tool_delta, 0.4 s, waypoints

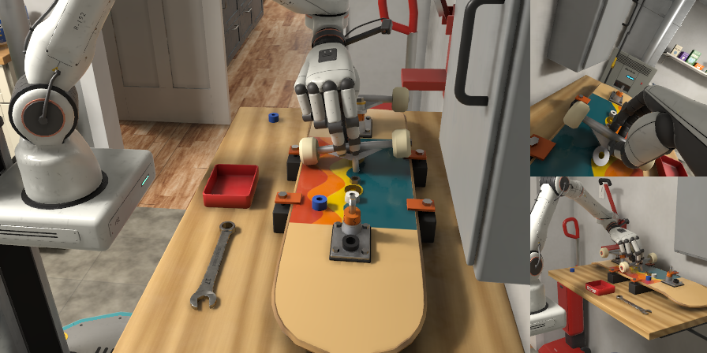R 134 471 932, 12 93 -34, -22 -30 -93, 13, tips 21 50 176, 33 84 178, 8 84 177, -14 61 80, -31 59 72. Base. Camera 573, -2 50 87, 100 4 0

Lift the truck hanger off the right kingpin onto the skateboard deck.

R500500500500500500505t500497500i500502500m500502500r500500500l501500500
